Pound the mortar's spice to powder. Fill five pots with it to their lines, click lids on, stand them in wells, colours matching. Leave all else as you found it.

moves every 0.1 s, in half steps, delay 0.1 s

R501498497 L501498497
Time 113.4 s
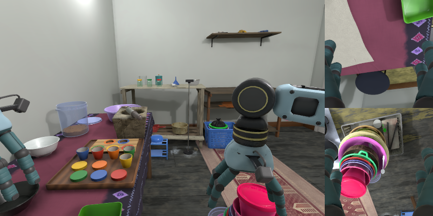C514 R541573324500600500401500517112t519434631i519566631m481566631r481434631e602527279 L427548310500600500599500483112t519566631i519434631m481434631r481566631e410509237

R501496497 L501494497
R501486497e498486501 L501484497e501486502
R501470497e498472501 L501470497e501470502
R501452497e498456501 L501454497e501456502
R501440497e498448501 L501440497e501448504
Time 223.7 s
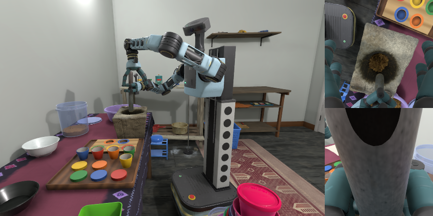C514 R435533517432503426426500568000t519512614i519483584m481480581r481510604e504547625 L460523492507598480407500464112t519566631i519434631m481434631r481566631e510478449

R499546496m500500507
R484672488
R479708481e566598439
R484544471r500508488e486516471
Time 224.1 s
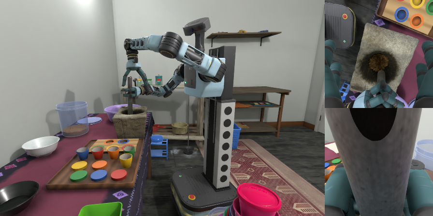C514 R432552516432502426426501568000t519512614i519483584m481480581r481510604e511558620 L460522492507598480407500464112t519566631i519434631m481434631r481566631e510478449

R495402466i500495500m500499506e423446495
R496490461i500494499e465494476
R504602459m500498505r500508488e521546449
R513516462i500495501e486510471
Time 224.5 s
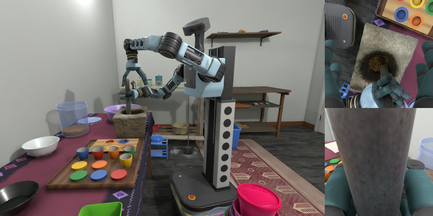C514 R430553510432503426426500568000t519512614i519483584m481480581r481511604e508559615 L460523492507598480407500464112t519566631i519434631m481434631r481566631e510478449

R526398464i500494499m500498504e440456496
R531488467502500499500m500498505e491502484
R539598471e552550464
R543514482i500495501m500497504e510512493
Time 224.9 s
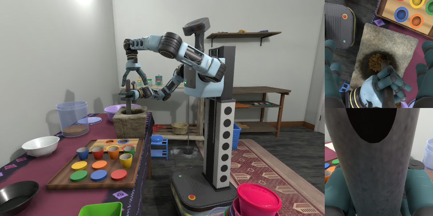C514 R434553504432503427427500568000t519512614i519483584m481480580r481511603e508561611 L460523492508598480407500464112t519566631i519434631m481434631r481566631e510478449

R546396494i500494500e456458519
R542488501i500494499m500498505r500508488e509498514
R545598509e571540500
R540510519i500495501e521500525
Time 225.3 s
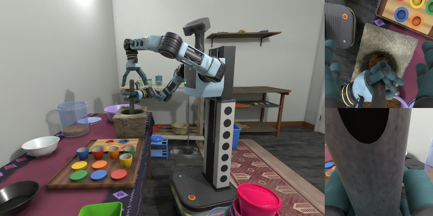C514 R440553504432503427427500568000t519512614i519483584m481480581r481511604e511562612 L459523492508598481407500464112t519566631i519434631m481434631r481566631e510478449

R536392528i500496501m500497504e458444547
R526478534m500497503e505478541
R524606534m500496503e573526518
R512534536m500496502e524490536
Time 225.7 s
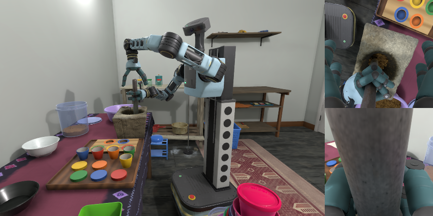C514 R444553509432503427427500568000t519512614i519483584m481480581r481511604e515561617 L459523492508598481407500464112t519566631i519434631m481434631r481566631e510478449

R503386537e439420553
R488452540m500496502r500508488e469450546
R486600536e551522502
R484582528e530512509
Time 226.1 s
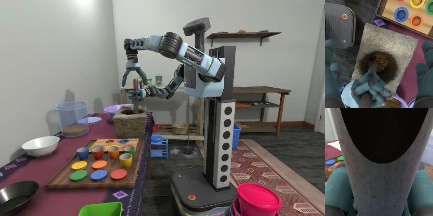C514 R442551515432503427427501568000t519512614i519483584m481479581r481510604e515558623 L459523492508598480407500464112t519566631i519434631m481434631r481566631e510478449

R483416518e439430532
R473406515m500497503r500509488e420418538
R464552512e497504490
R470612503r500509488
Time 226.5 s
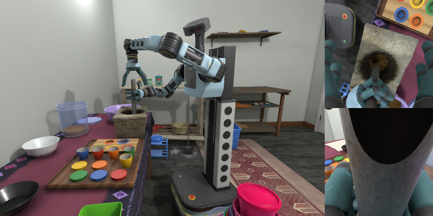C514 R437547517432502427427500568000t519512614i519483584m481479581r481509605e511554625 L459523492508598480407500464112t519566631i519434631m481434631r481566631e510478449

R476484491m500498504
R481382481i500495501m500498505e420438505
R472492473i500494499e472506471
R479604469e521556443
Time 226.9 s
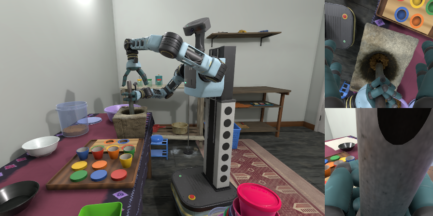C514 R432545515432502427427500568000t519512614i519483584m481479581r481509605e507554621 L459523492508598480407500464112t519566631i519434631m481434631r481566631e510478449

R493512465i500495501m500499506e479512467
R507396462e431454489
R509488457i500494499e477500474
R518598458m500499506e534550449
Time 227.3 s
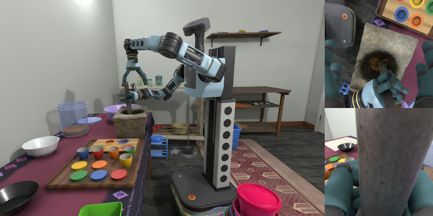C514 R431545509432502427426500568000t519512614i519483584m481480581r481510605e504556616 L459523492508598480407500464112t519566631i519434631m481434631r481566631e510478449

R527514466i500494500e496514476
R538398473i500494499m500498505e450462501
R539488479r500508488e502504493
R545600483e562548478
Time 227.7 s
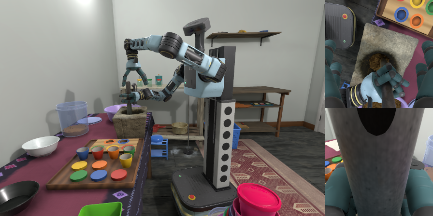C514 R435545504432502427427500568000t519512614i519483584m481480581r481510604e505558612 L459523492508598480407500464112t519566631i519434631m481434631r481566631e510478449

R543514497i500495501e516510505
R547396508m500497504e459456530
R539492517i500494499m500498505r500508488e513492527
R540598521i500495501e573532512
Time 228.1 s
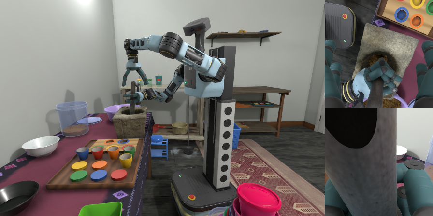C514 R441545504432502427427500568000t519512614i519483584m481480581r481510604e508560614 L459523492508598481407500464112t519566631i519434631m481434631r481566631e510478449

R531510530e519490534
R526392536i500496501m500497504e454436553
R510478539m500497503e500472544
R508606539e568522516
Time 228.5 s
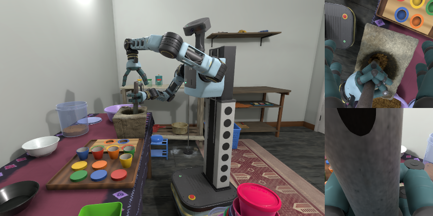C514 R444545510432502427427500568000t519512614i519483584m481480581r481510604e511558619 L459523492508598481407500464112t519566631i519434631m481434631r481566631e510478449

R499540536m500496503e522490531
R493370532m500496502e425410549
R491324524m500496502r500509488e395388553
R500360515
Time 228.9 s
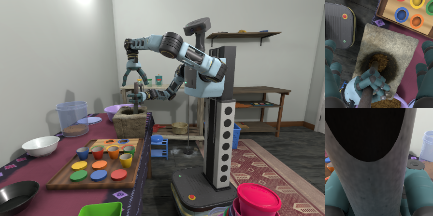C514 R442540515432502427427501568000t519512614i519483584m481479581r481510605e509553624 L459523492508598481407500464112t519566631i519434631m481434631r481566631e510478449

R508438506
hold
hold
R503494497
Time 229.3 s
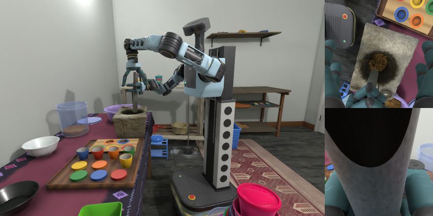C514 R443533516432502427427500568000t519512614i519483584m481479581r481510605e506548626 L460522492507598480407500464112t519566631i519434631m481434631r481566631e510478449

R502504499
R493600504
R483722512m500497503
R477664514
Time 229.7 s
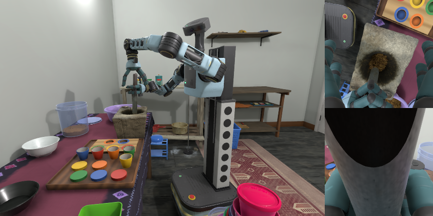C514 R441546516432502427427500568000t519512614i519483584m481479581r481510605e512555624 L460523492507598480407500464112t519566631i519434631m481434631r481566631e510478449

R478474509
R474404504m500497503r500509488
R463532497
R469610489
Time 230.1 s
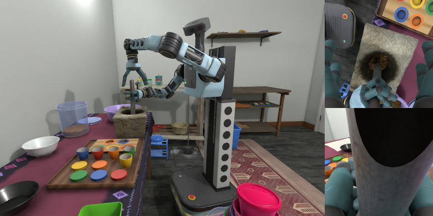C514 R435547517432502427427500568000t519512614i519483584m481479581r481510605e510554623 L459523492508598480407500464112t519566631i519434631m481434631r481566631e510478449

R478494478e461486483
R489376472i500495501e413434503
R490446470i500494499e451478486
R494602468
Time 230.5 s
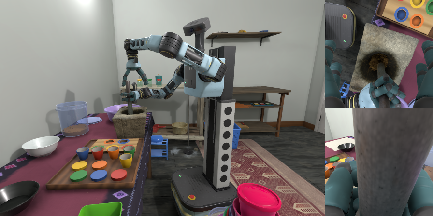C514 R431543513432502427427500568000t519512614i519483584m481479581r481510605e505553620 L459523492508598480407500464112t519566631i519434631m481434631r481566631e510478449

R501628470i500495501
R510452467
R520386464i500494499m500498505r500509488e433452501
R523514461m500499505e503518472
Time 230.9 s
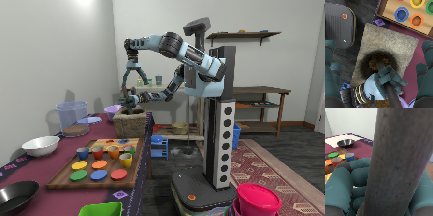C514 R431547508432503427426500568000t519512614i519483584m481480581r481510605e505558614 L459523492508598480407500464112t519566631i519434631m481434631r481566631e510478449

R533594466m500499506e545548463
R539474479i500495500m500498505e491498492
R545400490i500494499m500498505r500508488e459464515
R544520492r500508488e529518499
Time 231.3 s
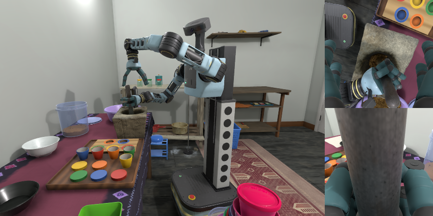C514 R436546504432503427427500568000t519512614i519483584m481480581r481511604e506560612 L460523492507598480407500464112t519566631i519434631m481434631r481566631e510478449

R548598499m500497504e568542495
R542474512i500495501e501488523
R540404525i500496501m500496503e464452543
R529518531m500496502e531500530
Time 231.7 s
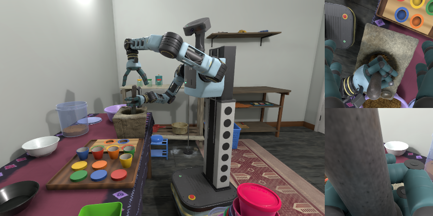C514 R442547505432502427427500568000t519512614i519483584m481480581r481511604e510561614 L460523492507598481407500464112t519566631i519434631m481434631r481566631e510478449

R529596533e568522522
R516474537e493466544
R508400539m500495501e449430558
R494512540e511482534
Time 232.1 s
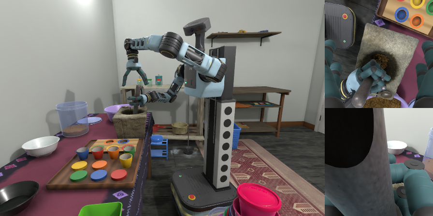C514 R444547511432502427427500568000t519512614i519483584m481480581r481510604e513559620 L460522492507598481407500464112t519566631i519434631m481434631r481566631e510478449

R493612536e560522510
R486516530e498478526
R483380524m500496502e418410545
R469464522m500496502r500509488e454456527
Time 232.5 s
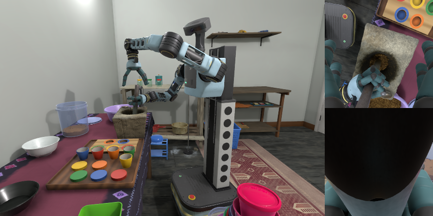C514 R441549515432502427427501568000t519512614i519483584m481479581r481509605e515557623 L460523491507598481407500464112t519566631i519434631m481434631r481566631e510478449

R468602517r500509488e526526483
R472566505m500497503e501510489
R475400493e427440509
R479400486i500494500m500497504e430452504
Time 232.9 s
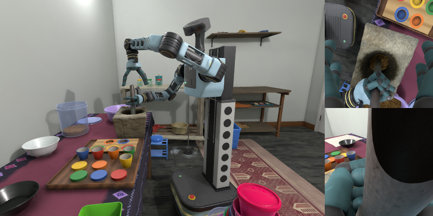C514 R436551517432503427427501568000t519512614i519483584m481479581r481509605e512556623 L460522492507598480407500464112t519566631i519434631m481434631r481566631e510478449

R477520482i500494499m500498504
R483660480m500498505
R488552475i500495501
R496382468e420446494
